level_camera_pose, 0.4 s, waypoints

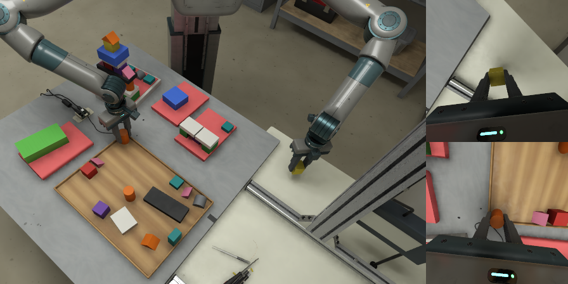R -242 973 667, 0 100 1, -66 0 -75, 34. L 427 948 558, 1 100 0, 99 -1 16, 38. Base. Camera 1015, 9 82 56, 99 -11 0
R439743417500600501434500425034 L607737389501600500599499516038 B500500500

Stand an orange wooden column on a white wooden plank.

R451730416500600501434500425000 L607737389501600500599499516000
